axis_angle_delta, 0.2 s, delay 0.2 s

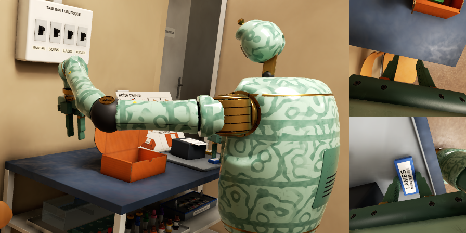R 408 -418 904, 0 -1 -100, -98 21 0, 35. L 588 273 1042, 0 -16 -99, -100 1 -1, 40. Base. Camera -373 1201 1317, 53 -84 -14, -83 -55 12

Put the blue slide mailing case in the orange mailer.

right position: -0.1 0.0 1.5; rotation: 0.70 0.64 0.34 0.1; gripper: 2.7
left position: 0.0 -0.1 0.0
base: 0.0 0.0 0.0
